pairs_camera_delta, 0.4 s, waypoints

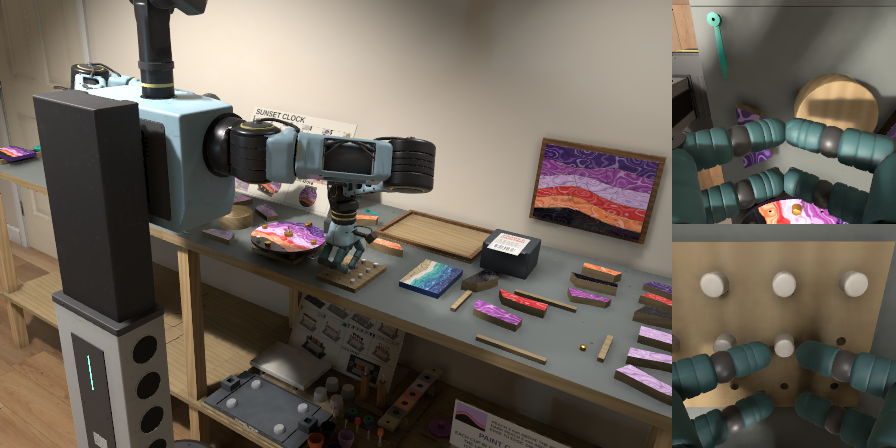R 13 117 1410, -4 93 37, -56 29 -78, 13, tips 19 -15 109, 19 15 109, -19 15 109, -19 -15 109. L -351 -107 1617, -4 93 38, 57 -29 77, 0, tips 19 7 108, 19 -6 108, -19 -6 108, -19 7 108. Base. Camera 649, 4 -93 -38

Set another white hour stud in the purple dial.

R: position x=+1 y=+0 z=+0 grip=-10 thumb thumb_x=+0 thumb_y=+5 thumb_z=+0 index index_x=+0 index_y=-5 index_z=+0 middle middle_x=+0 middle_y=-5 middle_z=+0 ring ring_x=+0 ring_y=+5 ring_z=+0 | L: position x=+0 y=+0 z=+0 thumb thumb_x=+0 thumb_y=-1 thumb_z=-1 index index_x=+0 index_y=+1 index_z=-1 middle middle_x=+0 middle_y=+2 middle_z=+0 ring ring_x=+0 ring_y=-2 ring_z=-1 | base forward=+0 left=+0 turn_left=+0.0
